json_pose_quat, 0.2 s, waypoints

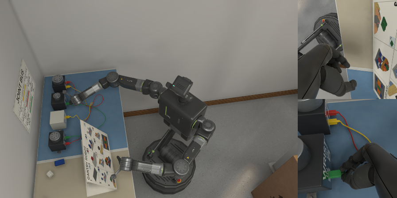R 447 -739 37, 42 -38 -82, -84 -50 -20, 0, tips 13 38 124, 24 51 126, 5 51 126, -10 41 61, -21 40 55. L 512 -60 148, -15 -86 -50, 24 -52 82, 18, tips 15 -24 125, 16 -70 126, 6 -44 74, -10 -40 66, -21 -39 60. Base. Camera 884 498 1652, -45 -41 -79, -70 71 3
{"right": {"position": [0.447, -0.739, 0.037], "rotation": [0.056, 0.816, -0.496, 0.292], "gripper": 0.000, "thumb": [0.013, 0.038, 0.124], "index": [0.024, 0.051, 0.126], "middle": [0.005, 0.051, 0.126], "ring": [-0.010, 0.041, 0.061], "little": [-0.021, 0.040, 0.055]}, "left": {"position": [0.512, -0.060, 0.148], "rotation": [0.486, 0.862, 0.066, -0.126], "gripper": 0.018, "thumb": [0.015, -0.024, 0.125], "index": [0.016, -0.070, 0.126], "middle": [0.006, -0.044, 0.074], "ring": [-0.010, -0.040, 0.066], "little": [-0.021, -0.039, 0.060]}, "base": [0.000, 0.000, 0.000]}

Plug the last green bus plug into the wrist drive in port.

{"right": {"position": [0.448, -0.738, 0.036], "rotation": [0.043, 0.831, -0.468, 0.296], "thumb": [0.017, 0.058, 0.116], "index": [0.020, 0.040, 0.121], "middle": [0.005, 0.041, 0.121], "ring": [-0.010, 0.042, 0.060]}, "left": {"position": [0.514, -0.061, 0.147], "rotation": [0.486, 0.862, 0.067, -0.127], "index": [0.015, -0.070, 0.126], "ring": [-0.010, -0.040, 0.065]}}
